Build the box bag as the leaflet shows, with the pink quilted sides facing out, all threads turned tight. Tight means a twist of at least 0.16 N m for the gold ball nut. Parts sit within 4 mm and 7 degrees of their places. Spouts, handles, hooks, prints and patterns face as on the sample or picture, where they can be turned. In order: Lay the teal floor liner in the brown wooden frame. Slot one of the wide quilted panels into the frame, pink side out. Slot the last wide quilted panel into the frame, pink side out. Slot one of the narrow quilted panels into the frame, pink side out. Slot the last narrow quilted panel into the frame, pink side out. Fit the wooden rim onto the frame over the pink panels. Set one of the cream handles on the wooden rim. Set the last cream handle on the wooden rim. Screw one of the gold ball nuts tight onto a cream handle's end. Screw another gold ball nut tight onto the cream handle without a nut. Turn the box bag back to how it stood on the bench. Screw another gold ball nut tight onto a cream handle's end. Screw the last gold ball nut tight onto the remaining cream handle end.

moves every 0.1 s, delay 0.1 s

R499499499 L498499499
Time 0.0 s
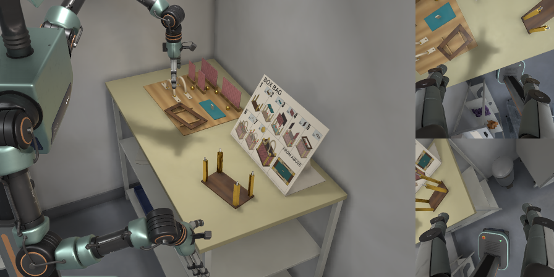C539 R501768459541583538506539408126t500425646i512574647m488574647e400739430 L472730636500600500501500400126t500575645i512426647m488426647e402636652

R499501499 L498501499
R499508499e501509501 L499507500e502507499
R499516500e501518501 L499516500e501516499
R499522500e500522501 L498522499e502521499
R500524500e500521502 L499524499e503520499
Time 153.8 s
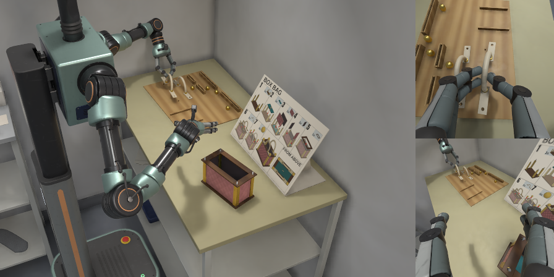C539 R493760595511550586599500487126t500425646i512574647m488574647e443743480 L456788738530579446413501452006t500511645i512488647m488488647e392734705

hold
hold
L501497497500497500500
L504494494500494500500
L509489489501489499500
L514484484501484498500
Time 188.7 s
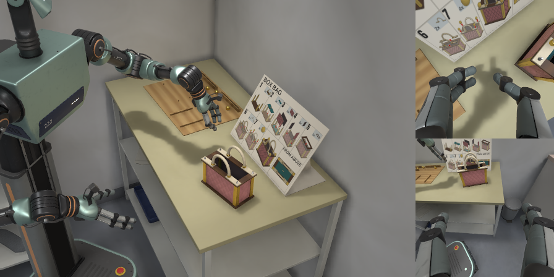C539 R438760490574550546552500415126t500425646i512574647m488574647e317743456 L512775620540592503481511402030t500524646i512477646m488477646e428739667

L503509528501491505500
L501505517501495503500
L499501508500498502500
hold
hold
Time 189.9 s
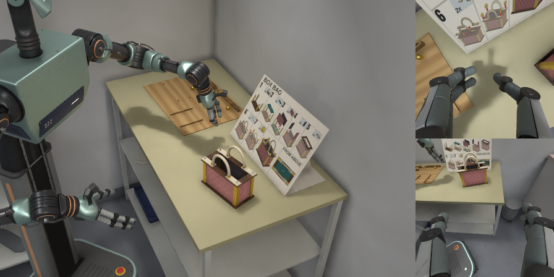C539 R438760490574550546552500415126t500425646i512574647m488574647e317743456 L513778631532594508492511401030t500524646i512477646m488477646e430731673

hold
B500500501
B504502510
B511506527
B518511545
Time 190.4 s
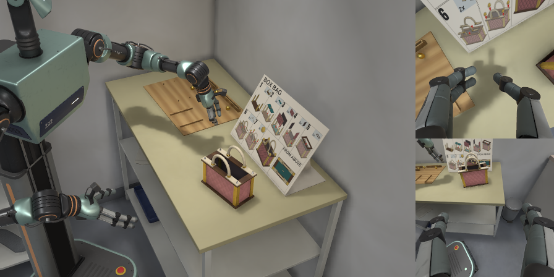C539 R440760491573550547554500416126t500425646i512574647m488574647e319743456 L512778634532594509494511401030t500524646i512477646m488477646e429731673

B523514556
B525515560
B524514557
B519511547
B511507531
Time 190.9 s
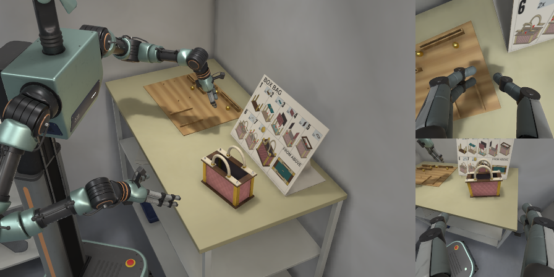C539 R469760513561550561570501429126t500425646i512574647m488574647e354743452 L511779667529594515514511402030t500524646i512477646m488477646e420731687

hold
hold
hold
hold
hold
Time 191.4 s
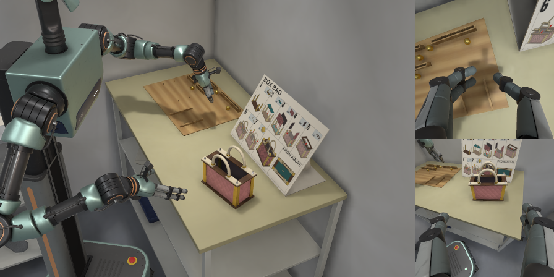C539 R471760517559550563573500431126t500425646i512574647m488574647e363743453 L507778673529594516518511402030t500524646i512477646m488477646e416731691

hold
hold
hold
hold
hold
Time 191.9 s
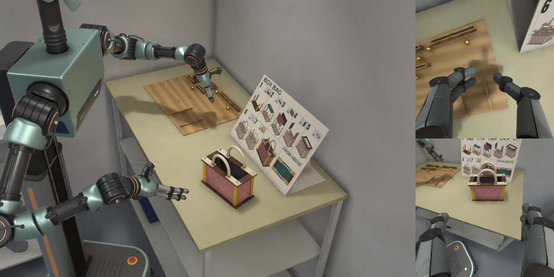C539 R472760517559550563573500431126t500425646i512574647m488574647e364743453 L508778673529594516518511402030t500524646i512477646m488477646e416731691

L498501506500498501500
L497504514499496502500
L493507526498493504500
L490510537498490506500
L488513544497488508500
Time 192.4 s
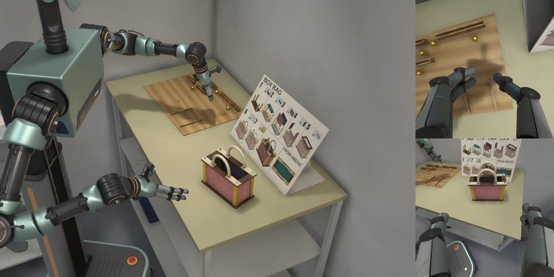C539 R472760517559550563573500431126t500425646i512574647m488574647e364743453 L505782683522596516527510404030t500524646i512477646m488477646e416725695

L487515549496486508500
L486515551496486507500
L485514550495487506500
L483513551495486505500
L482512551495486504500
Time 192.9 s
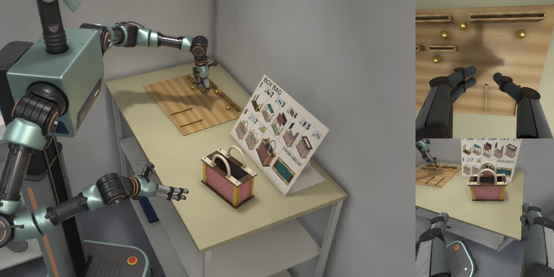C539 R472760517559550563573500431126t500425646i512574647m488574647e364743453 L498790708507599512547507412030t500524646i512477646m488477646e416719698

L482512549495487503500
L481513549495487503500
L481513544495487502500
L482512538496489500500
L485509527498492500500
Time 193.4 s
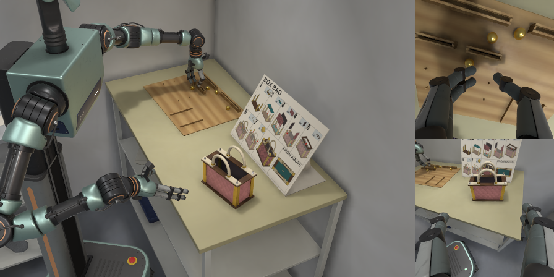C539 R472760517559550563573500431126t500425646i512574647m488574647e364743453 L489797733500600501567501426030t500524646i512477646m488477646e419720697

L489506517499495500500
L494502507
hold
hold
hold
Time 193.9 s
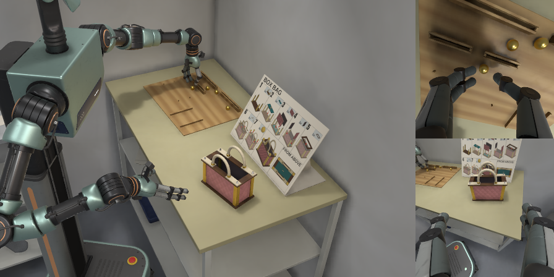C539 R472760517559550563573500431126t500425646i512574647m488574647e364743453 L486799739500600500571500430030t500524646i512477646m488477646e422721695

hold
hold
L499504500500499500500
L499509500
L500513499
L499515499
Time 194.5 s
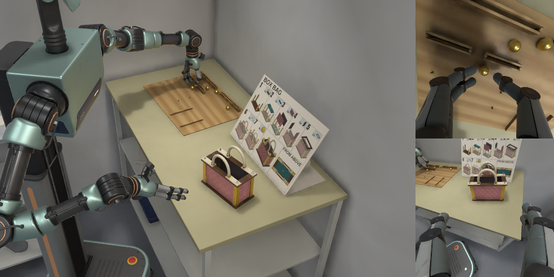C539 R472760517559550563573500431126t500425646i512574647m488574647e364743453 L486803740500600500572500430030t500524646i512477646m488477646e424724693

L499514500
L499510500
L499505499
hold
hold
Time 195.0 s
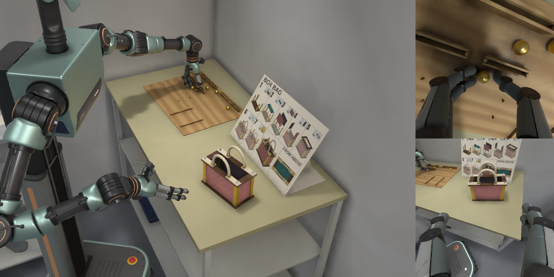C539 R472760517559550563573500431126t500425646i512574647m488574647e364743453 L486808740500600500572500430029t500524646i512477646m488477646e427726691

Lt500495500i500505500m500504500
hold
Lt500495500m500504500
Lt500495500i500505500m500504500
Lt500495500i500505500m500504500
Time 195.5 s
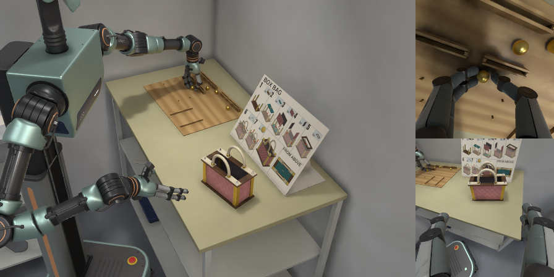C539 R472760517559550563573500431126t500425646i512574647m488574647e364743453 L486808739500600500572500430020t500519646i512482646m488481646e427726691

Lt500495500i500505500m500504500
Lt500499500i500505500m500505500
Lt500497499i500501500m500501500
Lt500493497i500504498m500503498
Lt500488495i500506497m500506497
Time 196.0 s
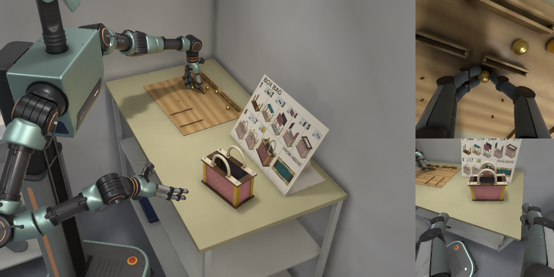C539 R472760517559550563573500431126t500425646i512574647m488574647e364743453 L486808739500600500572500430016t500517646i512485647m488484647e427726691

L498498500t500488495i500508497m500507497
L499493500
L499487500t500492497i500506498
L499481500t500494498i500505498m500505498
L499480499
